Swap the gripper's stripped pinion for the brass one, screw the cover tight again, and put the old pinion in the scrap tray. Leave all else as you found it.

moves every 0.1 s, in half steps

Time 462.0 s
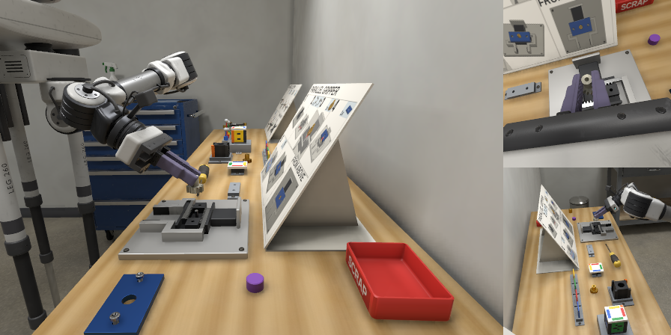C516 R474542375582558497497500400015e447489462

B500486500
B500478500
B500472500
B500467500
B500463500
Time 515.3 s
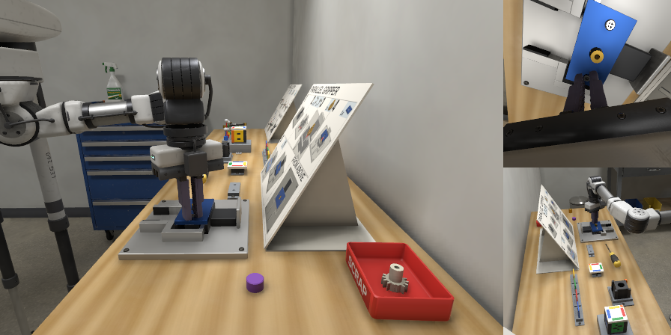C516 R472557365500600500584500554009e441514449

hold
hold
R498500501501498502510
R498500501501498502508
hold
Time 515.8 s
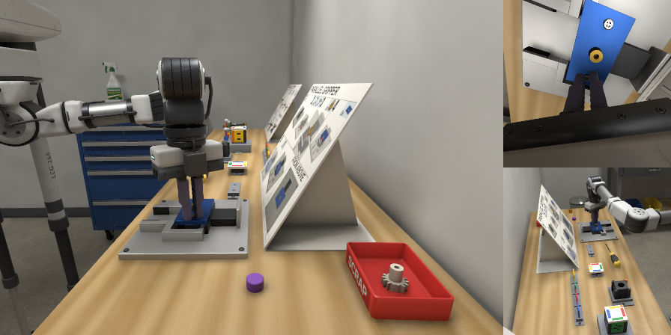C516 R472557365500600500585500553012e441514449

hold
hold
R500500500500500500500
R500500500500482500500
R500500500500438500500
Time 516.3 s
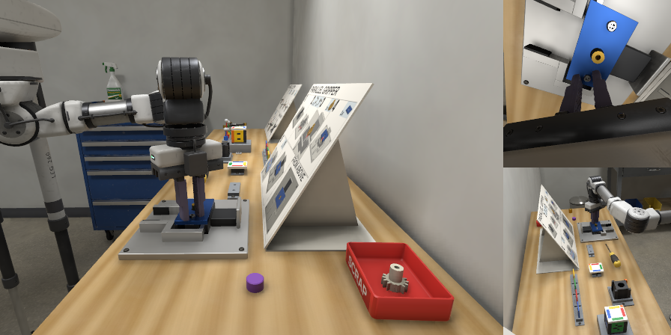C516 R472557365500600500582500557017e441513449

R500500500498398501500
R500500500498382501500
R498500501500380503500e500496500
R500500500501382502500
R500500500500382500500
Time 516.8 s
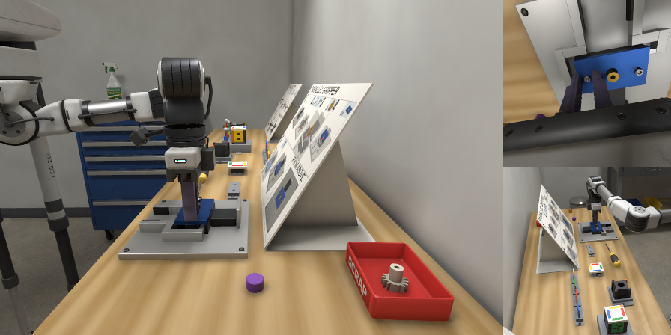C516 R472557365500600501485500599017e441512449

R500500500500380500500
R500500500498380501500e500498500
R499500498498380501500
R500500500498380501500
R500500500498380501500
